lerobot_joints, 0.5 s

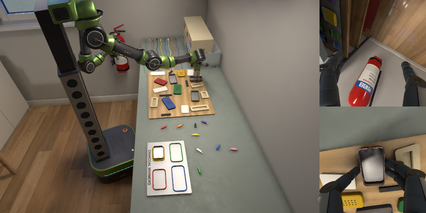R joints 1 47 41 38 -74 106, 752 -167 890, 0 0 -100, -40 -92 0, 56, tips 0 -37 145, 12 36 147, -12 36 147. L joints 33 -23 128 -28 -110 -35, 282 428 865, 33 34 -88, -94 6 -33, 126, tips 0 75 145, 12 -74 147, -12 -74 147. Torso joints 651. Base. Camera 21 -1331 1813, 25 70 -67, 92 -38 -6
{"right_j1.pos": 1.0, "right_j2.pos": 47.2, "right_j3.pos": 40.6, "right_j4.pos": 38.2, "right_j5.pos": -74.1, "right_j6.pos": 106.0, "right_grip.pos": 44, "right_thumb_x.pos": 0.0, "right_thumb_y.pos": -36.8, "right_thumb_z.pos": 145.2, "right_index_x.pos": 11.5, "right_index_y.pos": 35.8, "right_index_z.pos": 146.5, "right_middle_x.pos": -11.5, "right_middle_y.pos": 36.1, "right_middle_z.pos": 146.6, "left_j1.pos": 33.3, "left_j2.pos": -23.0, "left_j3.pos": 128.0, "left_j4.pos": -28.3, "left_j5.pos": -110.5, "left_j6.pos": -34.9, "left_grip.pos": 100, "left_thumb_x.pos": 0.0, "left_thumb_y.pos": 75.2, "left_thumb_z.pos": 145.4, "left_index_x.pos": 11.5, "left_index_y.pos": -74.1, "left_index_z.pos": 146.5, "left_middle_x.pos": -11.5, "left_middle_y.pos": -74.1, "left_middle_z.pos": 146.5, "t1.pos": 650.8, "forward.pos": 0.0, "left.pos": 0.0, "turn_left.pos": 0.0}

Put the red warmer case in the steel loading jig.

{"right_j1.pos": 1.0, "right_j2.pos": 47.3, "right_j3.pos": 40.6, "right_j4.pos": 38.2, "right_j5.pos": -74.2, "right_j6.pos": 106.1, "right_grip.pos": 26, "right_thumb_x.pos": 0.0, "right_thumb_y.pos": -5.7, "right_thumb_z.pos": 135.3, "right_index_x.pos": 11.5, "right_index_y.pos": 10.2, "right_index_z.pos": 140.4, "right_middle_x.pos": -11.5, "right_middle_y.pos": 11.8, "right_middle_z.pos": 140.6, "left_j1.pos": 33.3, "left_j2.pos": -22.9, "left_j3.pos": 128.0, "left_j4.pos": -28.3, "left_j5.pos": -110.5, "left_j6.pos": -34.9, "left_grip.pos": 100, "left_thumb_x.pos": 0.0, "left_thumb_y.pos": 75.2, "left_thumb_z.pos": 145.4, "left_index_x.pos": 11.5, "left_index_y.pos": -74.1, "left_index_z.pos": 146.5, "left_middle_x.pos": -11.5, "left_middle_y.pos": -74.1, "left_middle_z.pos": 146.5, "t1.pos": 650.7, "forward.pos": 0.0, "left.pos": 0.0, "turn_left.pos": 0.0}
